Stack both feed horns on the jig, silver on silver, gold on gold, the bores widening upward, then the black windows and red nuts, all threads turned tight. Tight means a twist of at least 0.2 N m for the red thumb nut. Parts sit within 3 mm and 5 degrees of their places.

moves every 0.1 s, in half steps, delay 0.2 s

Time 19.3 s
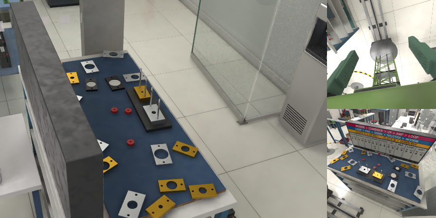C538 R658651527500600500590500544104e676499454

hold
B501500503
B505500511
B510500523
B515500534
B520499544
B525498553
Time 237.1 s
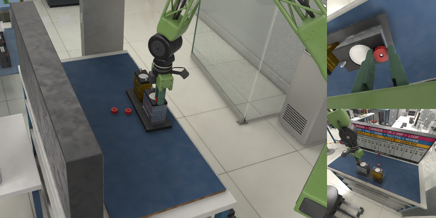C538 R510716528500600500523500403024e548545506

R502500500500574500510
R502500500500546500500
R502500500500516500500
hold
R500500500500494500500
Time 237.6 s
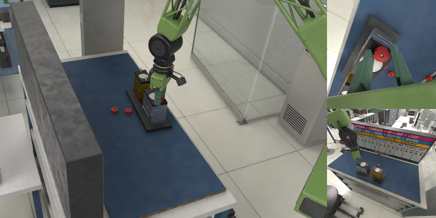C538 R511716528500600500466500406033e548545506

R500498500500466500500
R500500500500436500500
R500500500500422500500
R500500500500420500500
R500500500500420500500
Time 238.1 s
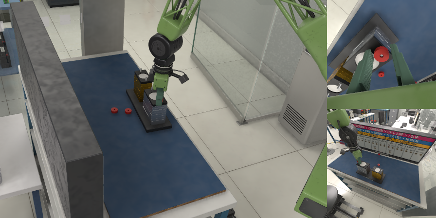C538 R511716528500600500490500401034e548545506

R500500500500420500500
R500500500500422500500
R500500500500422500500
R500500500500420500500
R500500500500420500500
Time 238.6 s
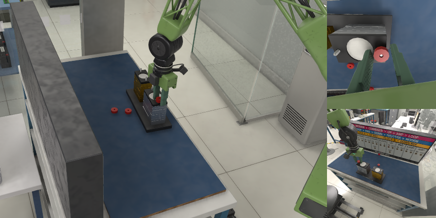C538 R511716528500600500561500421034e548545506

R500500500500420500500
R500500500500420500500
R500500500500420500500
R500500500500420500500
R500500500500420500500
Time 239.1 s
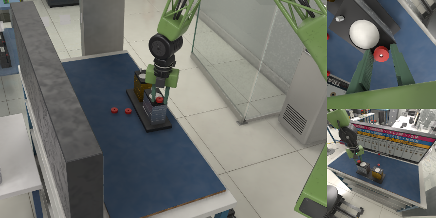C538 R511716528500600500600500492034e548545506

R500500500500420500500
R500500500500422500500
R500500500500422500500
R500500500500420500500
R500500500500420500500
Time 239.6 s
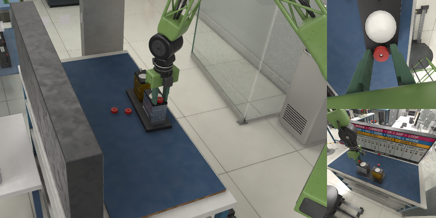C538 R511716528500600500578500562034e548545506

R500500500500420500500
R500500500500420500500
R500500500502420500500
R500500500502420500500
R500500500500420500500
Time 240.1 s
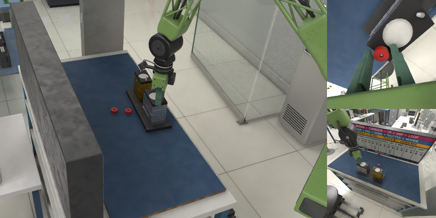C538 R511716528500600500521500598034e548545506

R500500500500420500500
R500500500500420500500
R500500500500420500500
R500500500500422500500
R500500500500422500500
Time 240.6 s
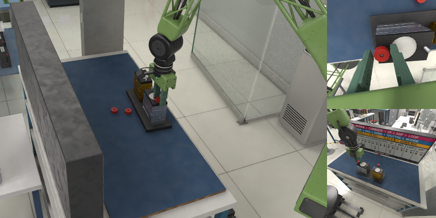C538 R511716528500600500441500581034e548545506

R500500500500420500500
R500500500502420500500
R500500500502420500500
R500500500500420500500
R500500502500420500500
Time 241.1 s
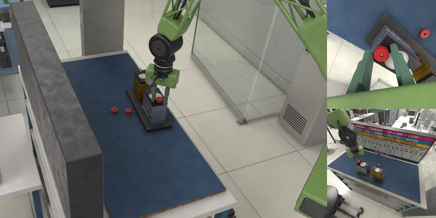C538 R511716528500600500402500519034e548545506

R500500500500420500500
R500500498500420500500
R500500500500422500500
R500500500500426500500
R500500500500454500500
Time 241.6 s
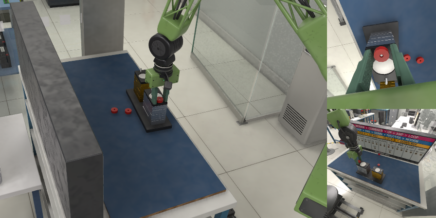C538 R511716528500600500416500446034e548545506

R500500500500484500500
hold
R500500500500500500466
hold
hold
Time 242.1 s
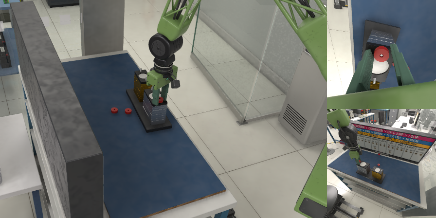C538 R511716528500600500434500425034e548545506

hold
hold
hold
R500500500500534500500
R500500500500568500500
R500500500500580500500
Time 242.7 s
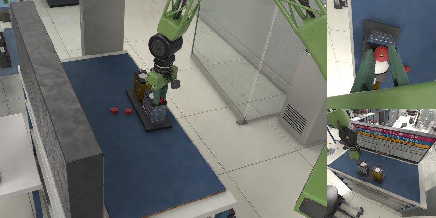C538 R511716528500600500434500424026e548545506

R500500500500580500500
R500500500500580500500
R500500500500580500500
R500500500500580500500
R500500500500580500500
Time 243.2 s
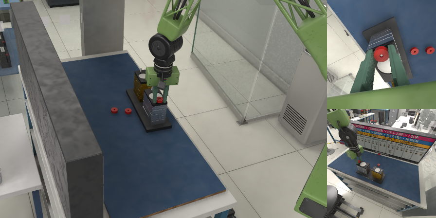C538 R511716528500600500401500485026e548545506

R500500500500580500500
R500500500500580500500
R500500500500580500500
R500500500500580500500
R500500500500580500500
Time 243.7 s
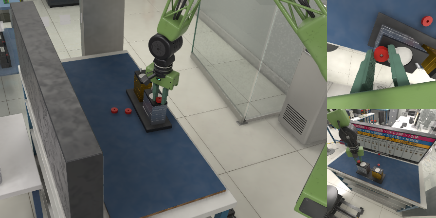C538 R511716528500600500414500551026e548545506

R500500500500580500500
R500500500500580500500
R500500500500580500500
R500500500500578500500
R500500500500578500500
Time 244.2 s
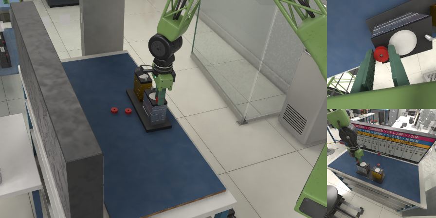C538 R511716528500600500480500598026e548545506

R500500500500580502500
R500500500500580502500
R500500500500580500500
R500500500498580500500
R500500500498580500500
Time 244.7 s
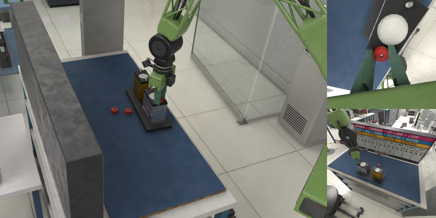C538 R510716528500600500546500589026e548545506

R500500500500580500500
R500500500500580500500
R500500500500580500500
R500500500500580500500
R500500500500580500500
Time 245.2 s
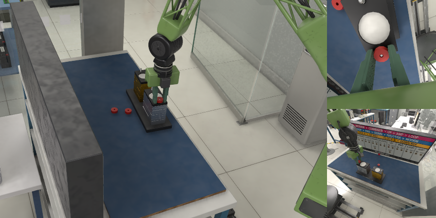C538 R511716528500600500597500525026e548545506

R500500500500580500500
R500500500500580500500
R500500500500580500500
R500500500500580500500
R500500500500580500500
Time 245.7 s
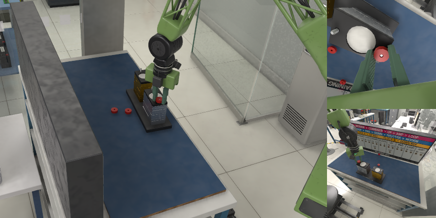C538 R511716528500600500591500458026e548545506

R500500500500580500500
R500500500500580500500
R500500500500580500500
R500500500500580500500
R500500500500580500500
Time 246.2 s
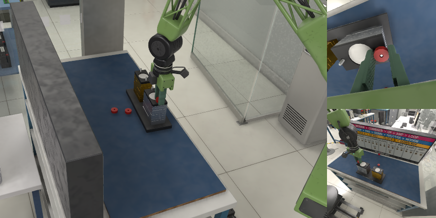C538 R511716528500600500530500405026e548545506

R500500500500574500510
R500500500500546500508
hold
hold
R500500500500494500500
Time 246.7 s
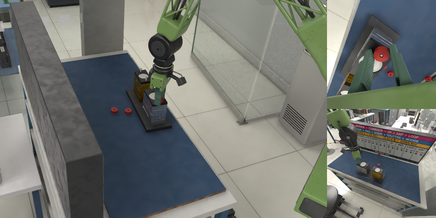C538 R511716528500600500468500405031e548545506

R500500500500466500500
R500500500500436500500
R500500500500422500500
R500500500500420500500
R500500500500420500500
